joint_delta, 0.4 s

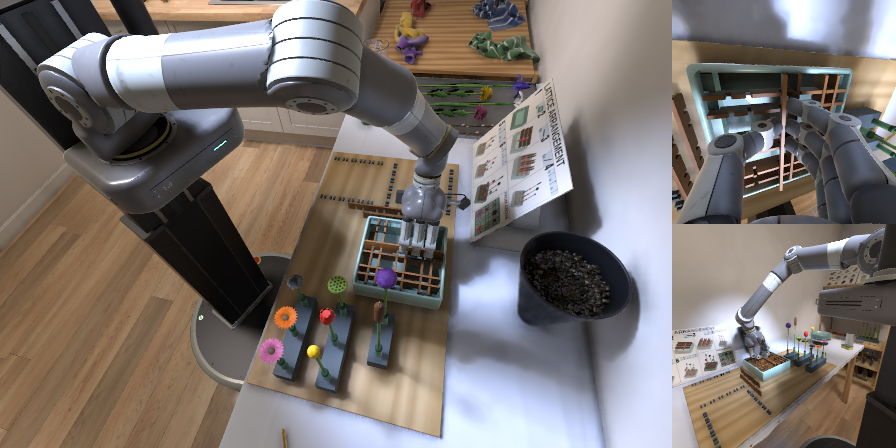R joints -15 75 38 90 122 -71 2, 512 298 93, 15 -33 -93, 35 -87 36, 1, tips 0 -14 175, 30 10 178, 0 10 178, -30 11 178. Torso joints 926. Base. Camera 682 -148 835, -42 42 -80, 79 60 -10

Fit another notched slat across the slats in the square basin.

R499502499498502499501507t500496500i500504500m500504500r500504500 B500500500
